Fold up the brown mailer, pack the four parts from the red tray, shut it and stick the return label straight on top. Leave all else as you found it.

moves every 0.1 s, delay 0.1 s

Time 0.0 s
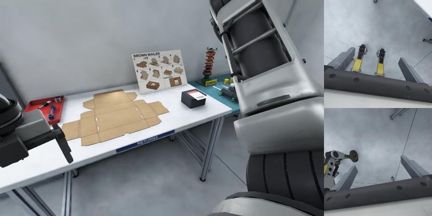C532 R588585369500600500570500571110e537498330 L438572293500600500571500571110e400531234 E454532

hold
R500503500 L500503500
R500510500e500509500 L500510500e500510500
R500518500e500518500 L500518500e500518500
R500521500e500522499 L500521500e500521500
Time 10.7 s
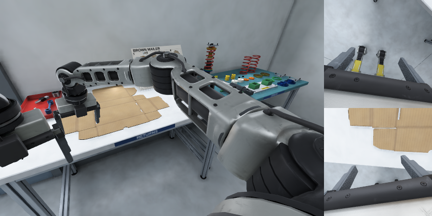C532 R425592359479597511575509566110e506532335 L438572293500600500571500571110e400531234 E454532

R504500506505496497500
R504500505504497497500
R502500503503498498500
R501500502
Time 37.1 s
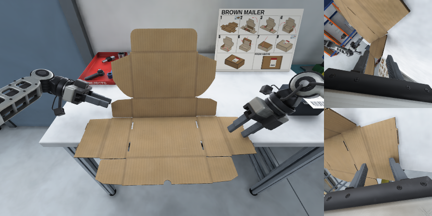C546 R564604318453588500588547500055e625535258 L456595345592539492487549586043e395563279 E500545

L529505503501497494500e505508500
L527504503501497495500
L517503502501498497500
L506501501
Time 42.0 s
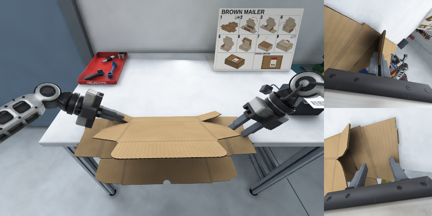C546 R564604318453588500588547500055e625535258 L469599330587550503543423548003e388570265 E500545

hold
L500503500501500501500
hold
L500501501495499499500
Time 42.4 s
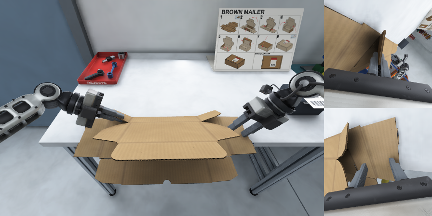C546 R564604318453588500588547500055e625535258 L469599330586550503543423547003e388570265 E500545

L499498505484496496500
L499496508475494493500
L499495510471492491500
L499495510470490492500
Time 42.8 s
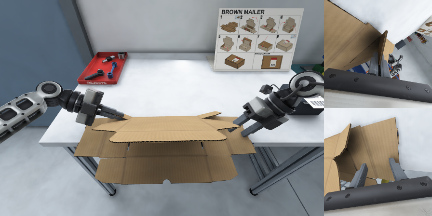C546 R564604318453588500588547500055e625535258 L468598332589546498536432563002e390571267 E500545

L499496510471489493500
L499497511471488494500
L500498511471487495500
L500499511471487496500e501497504
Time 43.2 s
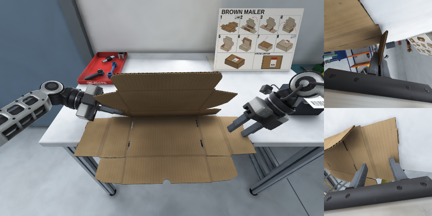C546 R564604318453588500588547500055e625535258 L468596336594534495519462591002e393572271 E500545

L500500511471486497500e499495503
L500501511471486499500
L500501510471485500500
L500502508476488501500
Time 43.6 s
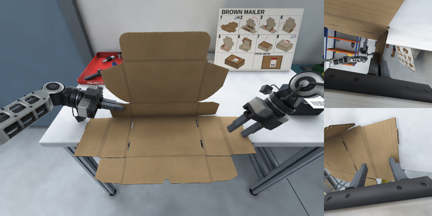C546 R564604318453588500588547500055e625535258 L468595341595530500499503600002e394570272 E500545

L500502504487493501500
L500501501496498500500
L500501500
hold
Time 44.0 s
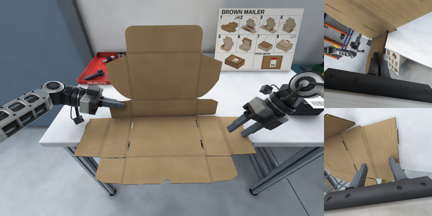C546 R564604318453588500588547500055e625535258 L468595343595532505487524596002e393569273 E500545

L493500499499499502531
L477498496497498506500
L464494494497497509500
L459493492496497510500
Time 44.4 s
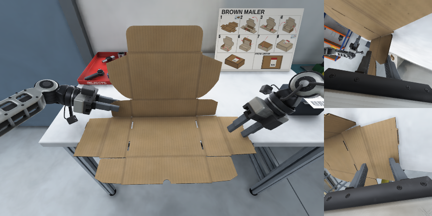C546 R564604318453588500588547500055e625535258 L461595342593537506484525595033e391567271 E500545

R500498498 L468495488499500512500
R499489494499501502500 L486499480505507516500
R498485488497502504500 L501501472510513519500
R498490480496504506500 L506502469512515520500
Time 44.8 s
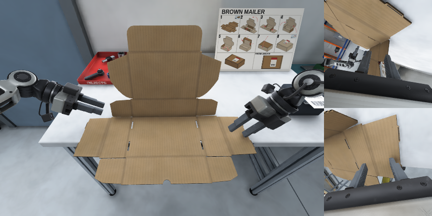C546 R564601316452588500588548499055e626534257 L451593335583555503484518597033e383559265 E500545

R498497475495505508500 L511503472511513521500
R498500472494505509500 L522505477508511522500
R498501472494505509500 L532506484505507522500
R497501472494505508500 L539508490502503521500e519500533
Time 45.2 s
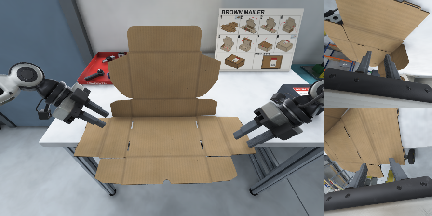C546 R563600306442581497581557489055e628535248 L458595324562578500499501600033e381554264 E500545

R498501472494505508500 L542509495500501518500e527502540
R498501473494505508500 L544512499500500515500
R498503474494504508500 L543516501500500512500
R498508476495504508500 L539520502500500509500
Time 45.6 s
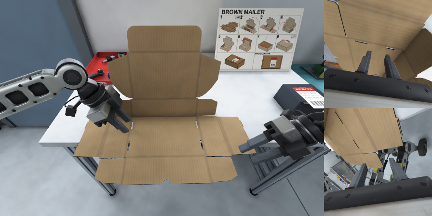C546 R561600294432574496573565478055e630536237 L476600322541591500500500600033e392555280 E500545

R499515481496503506500 L530521503500500506500
R500522490 L515519501
R500521497 L504514501
R500512500 L499507500
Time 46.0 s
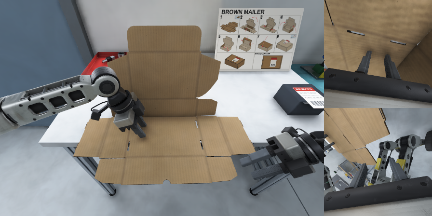C546 R561607287427568495567569472055e630537232 L486608323534594500500500600033e404560289 E500545

hold
hold
R500500500
R494500500
R483501499500501500500
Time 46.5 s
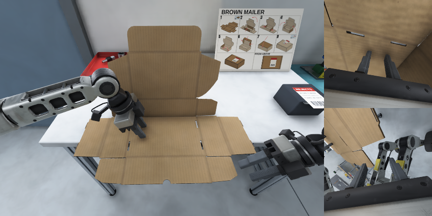C546 R561609287427569495567569473055e630537234 L486608323534594500500500600033e404560289 E500545

R474502499
R472502499
R474499499
R478493500
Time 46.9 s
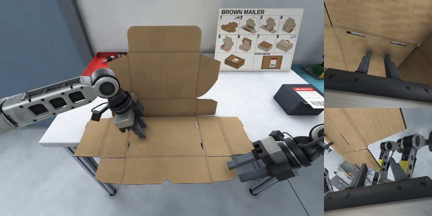C546 R552610287427569495567569472055e630538239 L486608323534594500500500600033e404560289 E500545

R482488501
R484484502e500495509
R484483502 L500505500
R483482503
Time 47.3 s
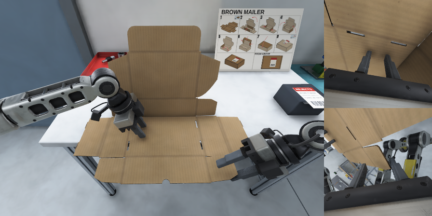C546 R544606287428569495567569472057e629538243 L486608323534594500500499600033e403560289 E500545

R486486501
R493493501
hold
R500500501
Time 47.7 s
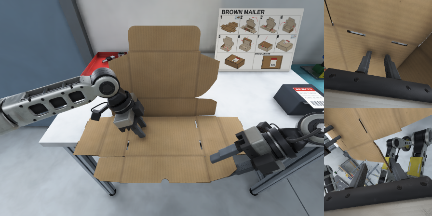C546 R539600287428569495567569472056e629537245 L486608323534594500500499600033e404560289 E500545

hold
R500500500500500500460
R500500500499500500460
R500500501499500500460
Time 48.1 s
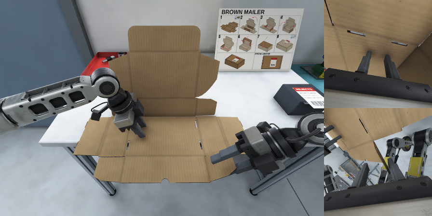C546 R539600287427569495567569472032e629537245 L486608323534594500500499600033e404560289 E500545

R500500501500500500482
hold
hold
hold
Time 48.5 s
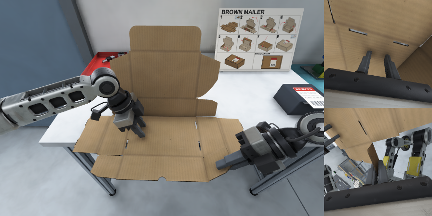C546 R539600287428569494568568473004e629537245 L485608323534594500500499600033e404560289 E500545

hold
R501495507489502507500
R502491512478503513500
R503491514474506515500
R502494512474510515500
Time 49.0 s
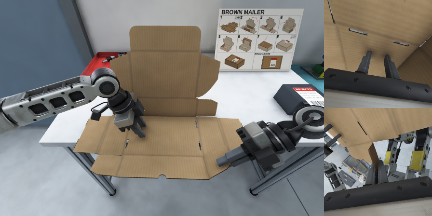C546 R540598289422561484562569463003e628537249 L486608323534594501500499600033e404560289 E500545

R502497511474514514500 L501505498
R502498511474515512500
R501499511473516511500
R501499510473516509500
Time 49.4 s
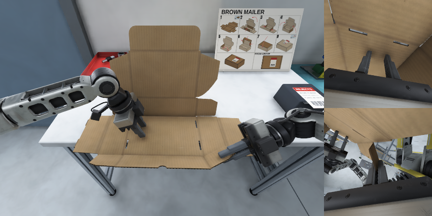C546 R541596292409535477541560431003e626541254 L486608323534594501500499600033e404560289 E500545

R501500509473517507500
R501500508473517506500
R501501508472518504500e502500494
R500501508472518503500
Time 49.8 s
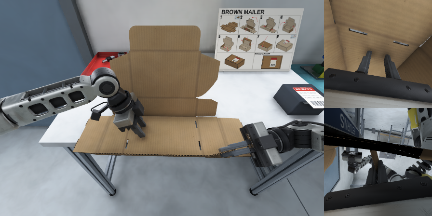C546 R542596296402515488517533407002e626544253 L486608323534594501500499600033e404560289 E500545

R500501508472517501500
R500501508472515500500
R499502508471514498500
R499502508471513497500
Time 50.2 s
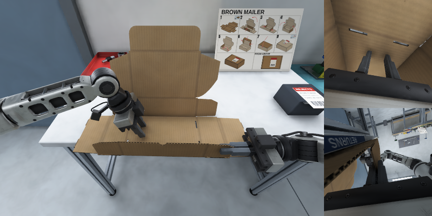C546 R542596299401509507493494400002e627544250 L486608323534594501500499600033e404560289 E500545

R499502508471513496500
R499502508471512495500
R498502508471511494500
R498503508471510493500
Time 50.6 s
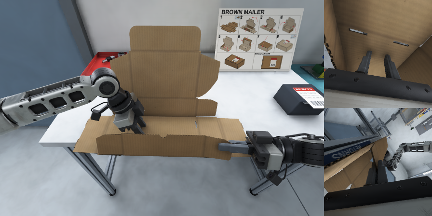C546 R542597302404518520474455415002e629541246 L486608323534594501500499600033e404560289 E500545

R498503508471509492500
R498503508473508492500
R498502505482505494500
R497502502491502498500
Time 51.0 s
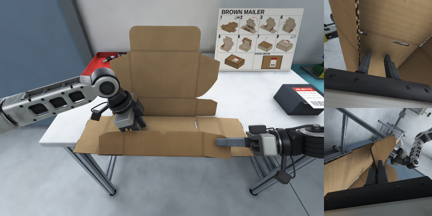C546 R542598305410537522457430443003e629538245 L486608323534594501500499600032e404560289 E500545

R498502500495501499500
R498502500496500499500
R498502500496500499500
hold
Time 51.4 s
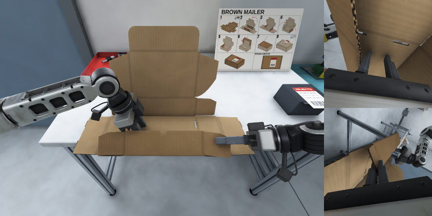C546 R542598306411540522454427450004e629537246 L486608323534594500500500600032e404560289 E500545

R497502501496499500500
R498503501496499500500
R497503501496499499500
R497503501496500499500
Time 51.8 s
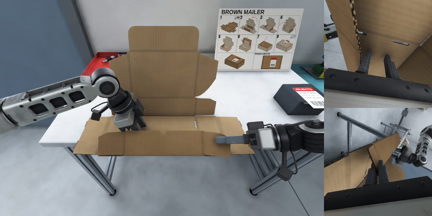C546 R542598306411541521454426451004e629537246 L486608323534594500500500600032e404560289 E500545

R497503500496500500500
R498503500496499500500
R497503501496499499500
R497503501496499499500
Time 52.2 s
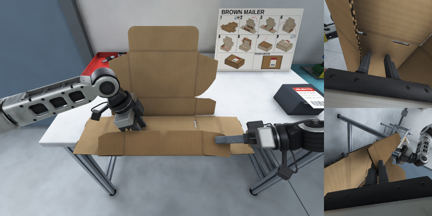C546 R542598306411541521454424453005e629537247 L486608323534594500500500600032e404560289 E500545

hold
hold
R498501496510497502500
R498500493522493506500
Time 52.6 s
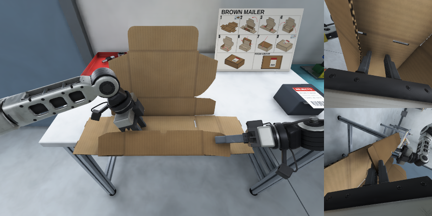C546 R542598307411541520454424454005e628537247 L486608323534594500500500600032e404560289 E500545

R499498490528491508500
R500497491529491508500
R500497492529490507500
R500497492529489506500
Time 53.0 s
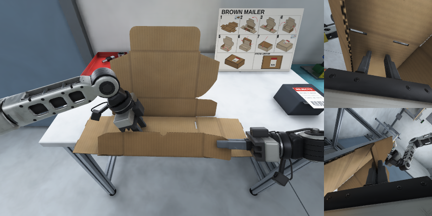C546 R542597303406526522467443424002e629541244 L486608323534594500500500600033e404560289 E500545

R500498492529488505500
R499498493528487504500
R499499493528486502500
R499499493528485501500
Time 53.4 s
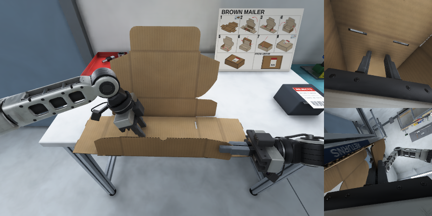C546 R542596300402513513485479403002e628544247 L486608323534594500500499600033e404560289 E500545

R498500493528484499500
R498500494526484498500
R498500497516490499500
hold
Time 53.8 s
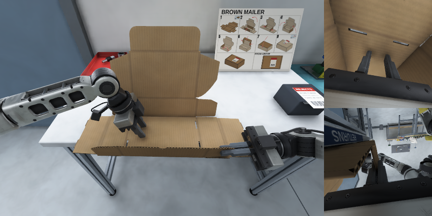C546 R542596297401512495507519402002e627546251 L486608323534594500500499600033e404560289 E500545

R499499500
hold
R499499501499501499540
R500500503493506492540
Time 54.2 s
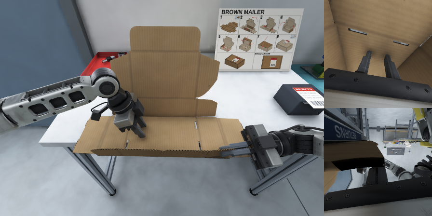C546 R542596296401513493510524403002e627546251 L486608323534594500500499600033e404560289 E500545

R503501505486511483540
R505503508484512477540
R505504512487511474540
R505505518492507471538e500485507
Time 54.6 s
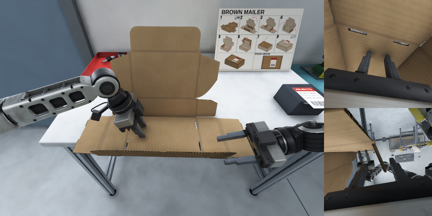C546 R543597298406533501501507400072e629541246 L486608323534594500500499600033e404560289 E500545

R506506522496503469500e496484521
R504507526499501468500
R500509528499500468500
R492509530499501468500
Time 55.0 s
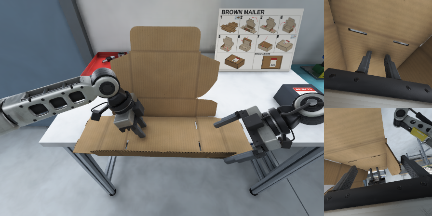C546 R545599307429570503496500400110e627535253 L486608323534594500500499600033e404560289 E500545

R484509529499501471500
R469508520500501481500
R456507509e463488542
R449507502
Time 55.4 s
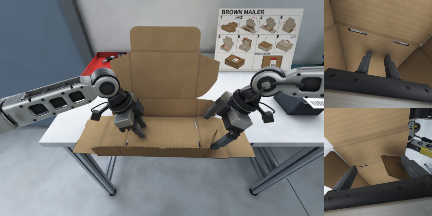C546 R538602318461592501496500400109e614527277 L486608323534594500500499600033e404560289 E500545

R455505502
R489502501
R528497501500501502500
R549495500
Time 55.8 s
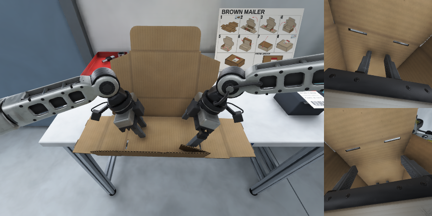C546 R523604319463593502496500400109e603525287 L486607323534594500500500600033e404560288 E500545

R551495500500500502500
R550495501500499502500e529503465
R549496503500500502500
R542497512500500502500
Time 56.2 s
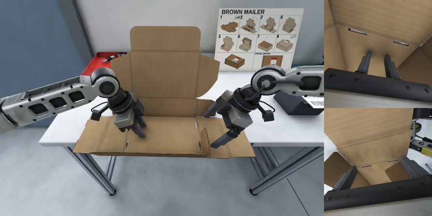C546 R544602319460591502496500400110e617527272 L486608323534594500500499600033e404560289 E500545

R533498524
R522499537
R508500541
R482502524
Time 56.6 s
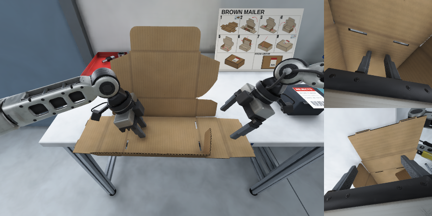C546 R559600328458591502496500400110e619529269 L486608323534594500500499600033e404560289 E500545

R461504500e484494520
R462504474500500498500
R473503460500500496500
R471504463500500496500
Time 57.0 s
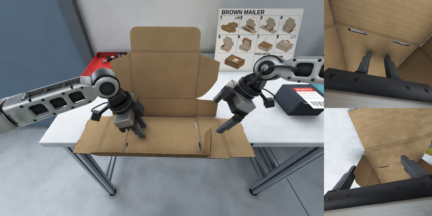C546 R548602330459591502496500400110e614528277 L486608323534594500500500600033e404560288 E500545

R460506477500500497500
R451507490
R451509497499500499500e465496532
R456512500
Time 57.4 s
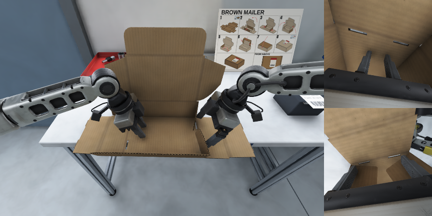C546 R532604319464593503495501400110e609525282 L486608323534594500500499600033e404560289 E500545

R467513501500499500500
R482510501
R494504501500500500500
hold
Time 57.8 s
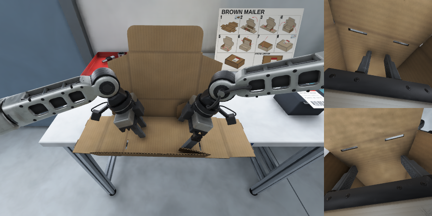C546 R519608319464593501496500400109e597525291 L486608323534594500500499600033e404560289 E500545

hold
hold
R499503501 L500504500
R497503507500498501500 L499504504499498500500
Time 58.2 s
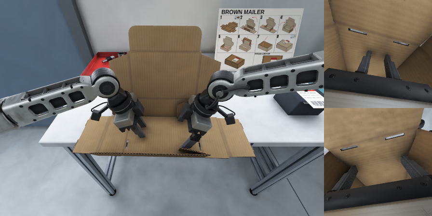C546 R518608320465593502496500400109e597525292 L486608323534594500500499600033e404560289 E500545

R495503513500497501500 L497504508499497500500
R496503511 L497504508500497500500
R499503505500499500500
hold
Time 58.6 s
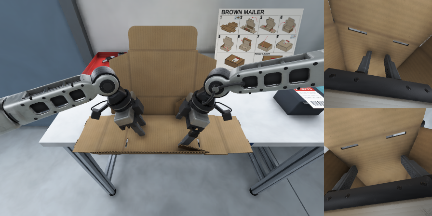C546 R517608323464593500498500400109e595526293 L485608325534594501497500600033e404560289 E500545

hold
L487491498500503499540
L474480495500505498540
L460480495500504497540
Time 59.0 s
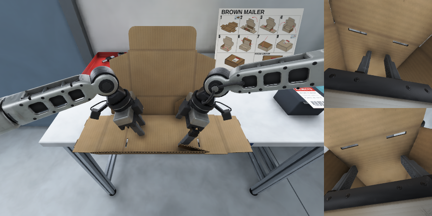C546 R517608323464593500499500400109e595526293 L483607325534594500498500600041e402559288 E500545

L451491496500502497539
L446497497500501496500e465488464
L447498496500500496500e468486463
L451499488499500497500e472487462
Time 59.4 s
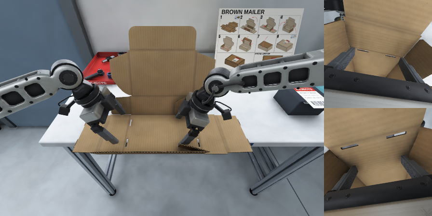C546 R517608323464593500499500400109e595526293 L464601323539592500502499600110e388555276 E500545

L459499478499500497500e475484461
L473500463e477482458
L490501456
L516502472
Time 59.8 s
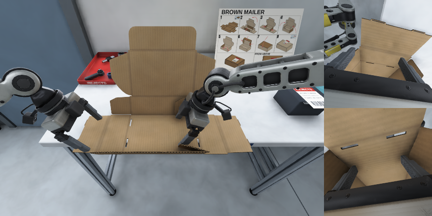C546 R517608323464593500499500400109e595526293 L446601314543590499502500600110e377548259 E500545

L535503498
L535504522500500502500
L525503536500500504500
L524503537500500504500
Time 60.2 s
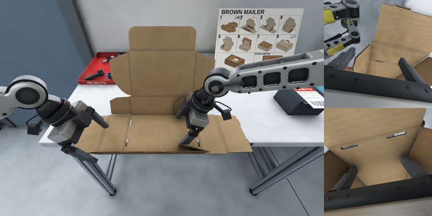C546 R517608323464593500499500400109e595526293 L456602310542591499502500600110e379551263 E500545

L529503531500500503500
L536504517
L542505506
L546505501
